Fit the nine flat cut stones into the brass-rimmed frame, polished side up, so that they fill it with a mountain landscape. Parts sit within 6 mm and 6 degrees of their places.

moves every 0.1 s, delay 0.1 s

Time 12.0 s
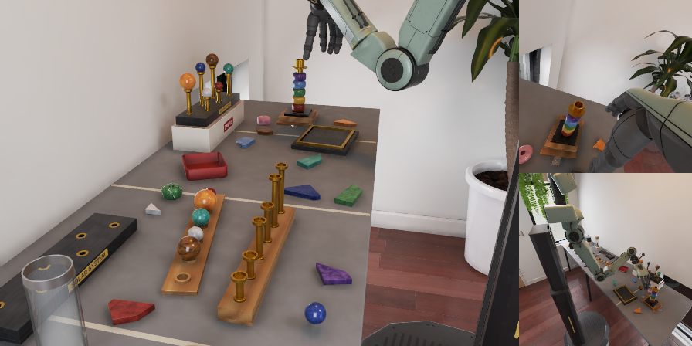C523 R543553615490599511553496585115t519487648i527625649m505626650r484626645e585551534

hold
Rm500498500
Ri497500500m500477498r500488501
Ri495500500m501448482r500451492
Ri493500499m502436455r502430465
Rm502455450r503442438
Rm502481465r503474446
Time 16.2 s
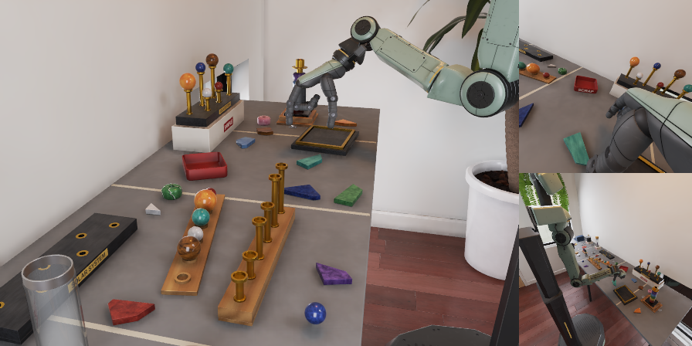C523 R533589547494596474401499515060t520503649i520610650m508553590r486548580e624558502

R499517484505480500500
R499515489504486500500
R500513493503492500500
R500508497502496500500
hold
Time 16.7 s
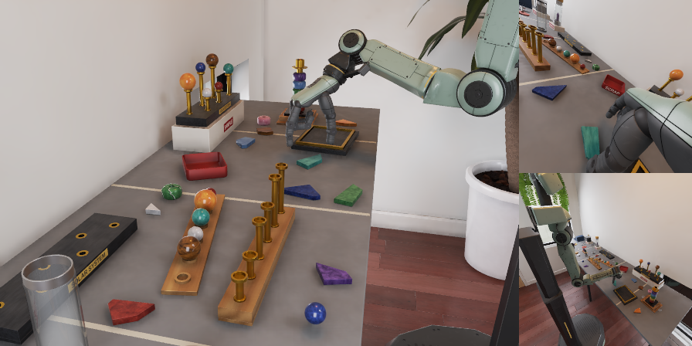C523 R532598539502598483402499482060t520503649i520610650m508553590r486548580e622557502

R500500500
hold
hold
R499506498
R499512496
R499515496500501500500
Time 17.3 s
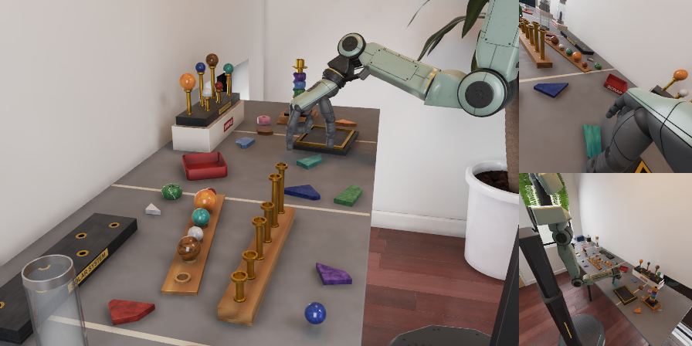C523 R532601539503599483402499481060t520503649i520610650m508553590r486548580e623557502

R499514497
R500512498
R500509500500500501500
hold
R500501500
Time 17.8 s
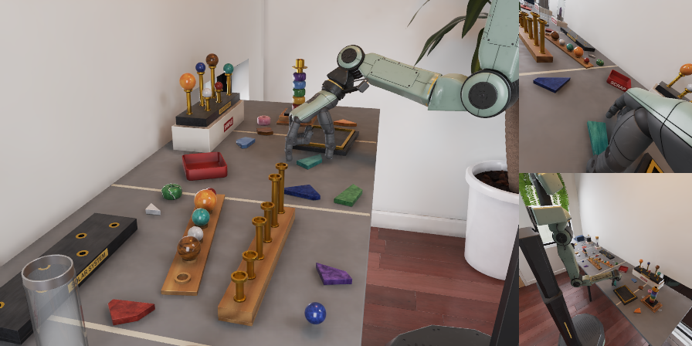C523 R532607538502599483402499482060t520503649i520610650m508553590r486548580e624558501

hold
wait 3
R500501500500499500500
R499503501
R499503501
R500503500
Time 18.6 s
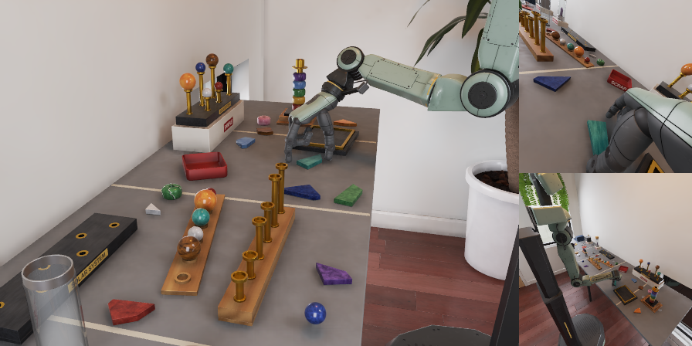C523 R532608538502599483402499481060t520503649i520610650m508553590r486548580e624558501

R501503499
R501503499
R500502500
R500502500
R500503500
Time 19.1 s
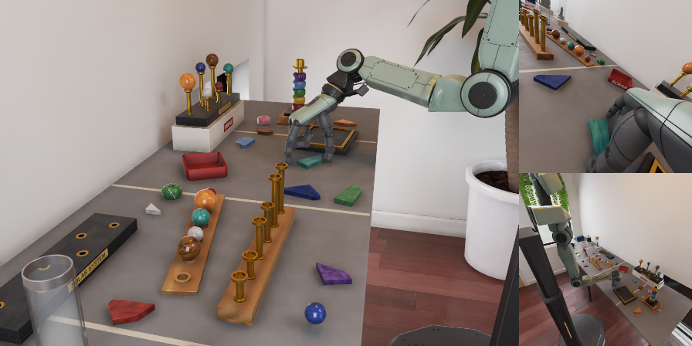C523 R532609538502599483402499481060t520502649i520610650m508553590r486548580e624558501

R500504500
R500500500
hold
hold
hold
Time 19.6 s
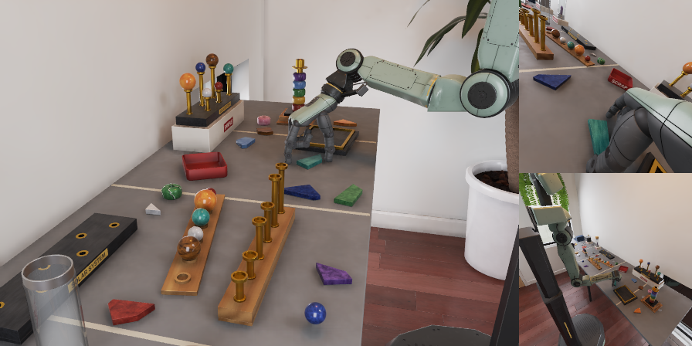C523 R532609538502599483402499481060t520502649i520610650m508553590r486548580e624558501

hold
Rt499500500
Rt500503500i500498500
Rt500507500i500495500
Rt500510500i500492500
Rt500512500i500490500
Rt500512500i500490500
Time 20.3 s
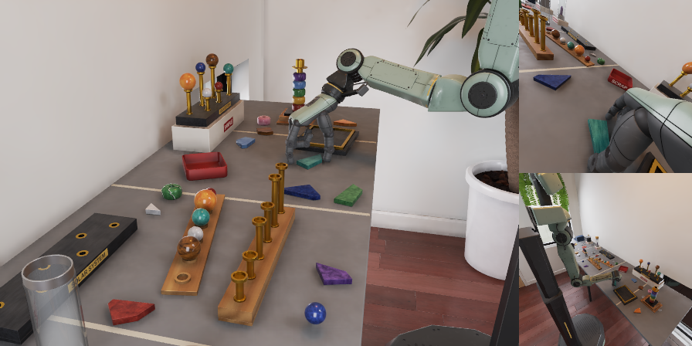C523 R532609538502599483402499481050t520509649i520603650m508553590r486548580e624558501

Rt500501500i499500500
Rt500503500i500498500m500500498r500500498
Rt500507500i501494500m500500496r500500496
Rt500508500i501492500
Rt500512499i500491499m500500496r500500496
Rt500512499i500491499m500500496r500500497
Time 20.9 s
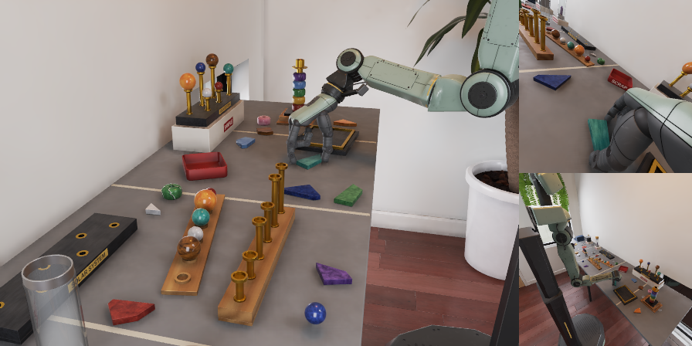C523 R532609538502599483402499481043t520513649i520598651m508553586r486548577e624558501

Rt500513499m500500496r500500497
Rt501512499i501490499m500500496r500501497
R500495501500501500500m500500496r500501497
R500485502500503500500m500500496r500501497
R502479507500510501500
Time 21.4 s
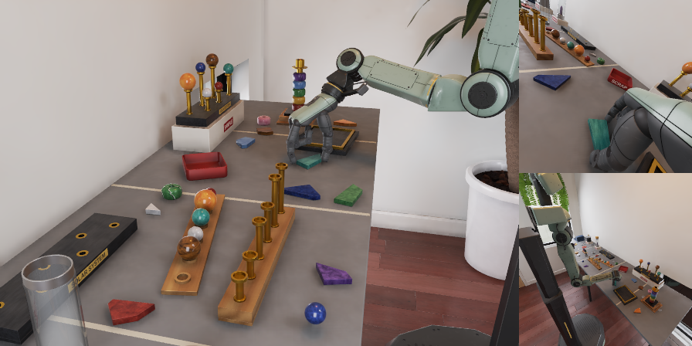C523 R532608538502599484402499482042t520514649i519598650m508553580r486549572e624558501

R505479514500519501500m500501497r500501497
R509481520501527501500
R511483524501532501500
R511486526501535501500r500501499
R512488526501536500500
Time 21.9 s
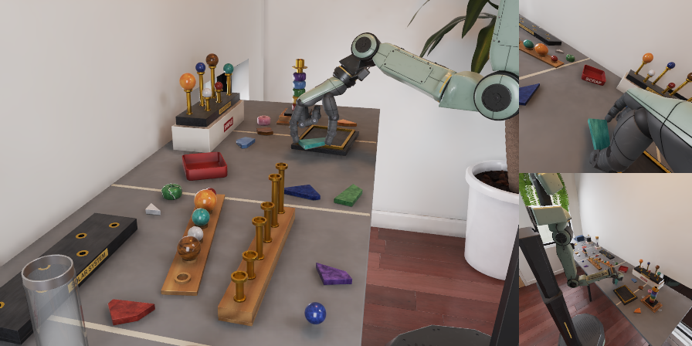C523 R535598547494599485402498521042t520514649i519598650m508554576r486550568e630558495

R513491526502535500500
R514494525502534500500
R515495525502534500500
R516497524502534500500
R516499524502534500500
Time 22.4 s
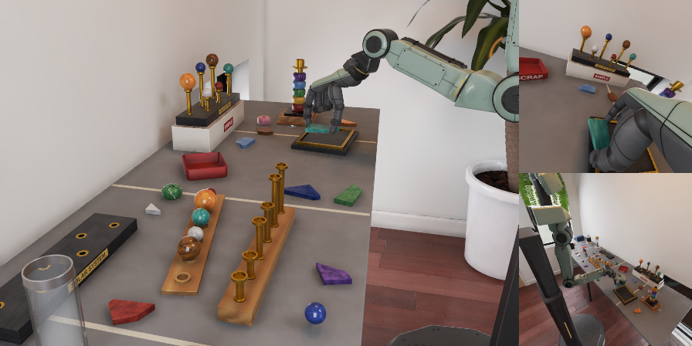C523 R542593561486599493437497577042t520514649i519598650m508554576r486551567e636557490

R516500524501534500500
R517501524501534500500
R517502523502535499500
R518503522502536499500
R517504521502536499500
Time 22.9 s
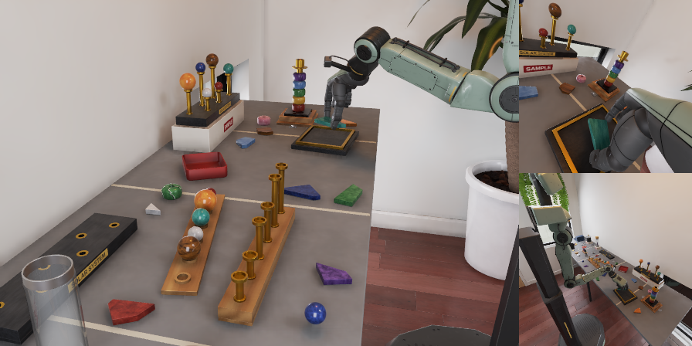C523 R551593575484599505497495600042t520514649i519598650m508554576r486551567e634557493

R517505519501535499500
R516506517501533499500
R514506515501529499500
R511507512500524499500
R509507509500519499500
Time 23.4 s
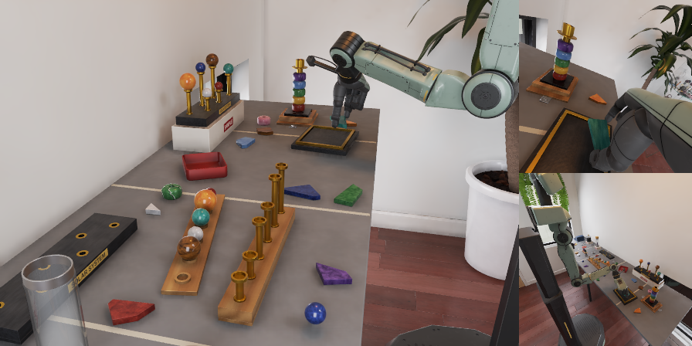C523 R561596586490598516557493582042t520514649i519598650m508554576r486551567e622557501

R506508506501513499500
R504507504500508499500
R502504501500504499500
R501501500
hold
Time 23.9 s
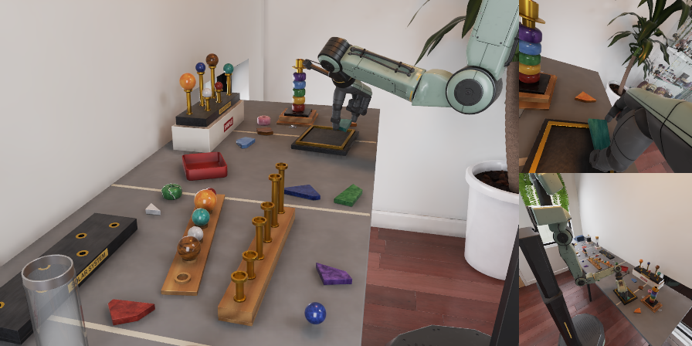C523 R564600589495598518574492567042t520514649i519598650m508554576r486551567e617557505

hold
hold
R501501501
R501503503
R501503502
R501503500
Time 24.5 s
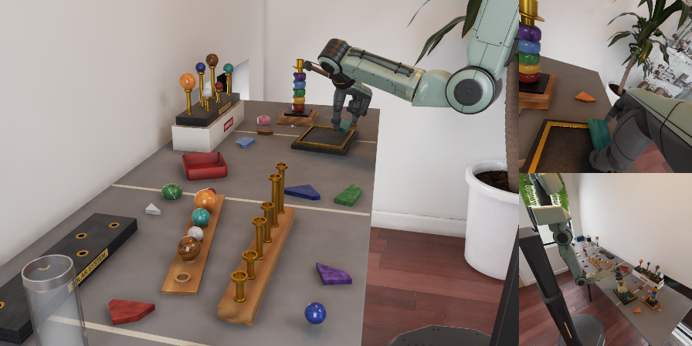C523 R564601590495598518574492567042t520514649i519598650m508554576r486551567e617557506

R500507499
R500510500
R500508500
hold
R502501500
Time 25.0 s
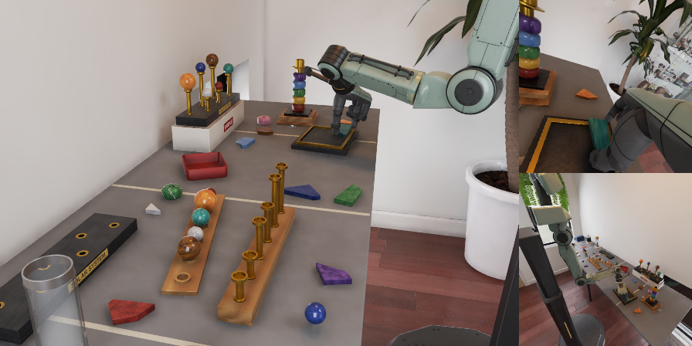C523 R564604590495598518574491567042t520514649i519598650m508554576r486551567e617557505

R503501500
R503500500t500511499i501491499
Rt499506500i500495500
Rt499504500i500498500m500500501r500500501
Rm500500503r500499502
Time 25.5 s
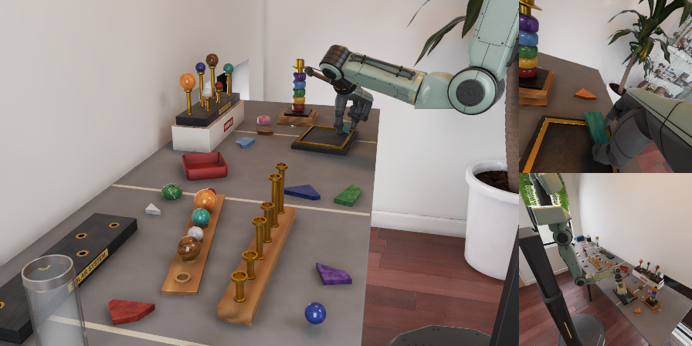C523 R565604590495598518574492567025t521526648i520586649m508554576r486551567e618557505

Rt499501500m500499504r500499504
Rm500499505r500499504
Rm500499503
Rt500501500m500500499r500500499
Rt501500500m500501497r500501497
